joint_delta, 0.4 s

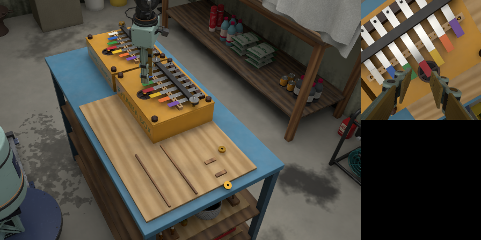R joints 10 25 103 1 53 31, 729 -123 207, -1 2 -100, -66 -75 -1, 45. Torso joints 17. Base. Camera 206 -1215 1072, 39 62 -68, 86 -51 3

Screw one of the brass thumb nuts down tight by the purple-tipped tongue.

R572550403490543154499 B500500500
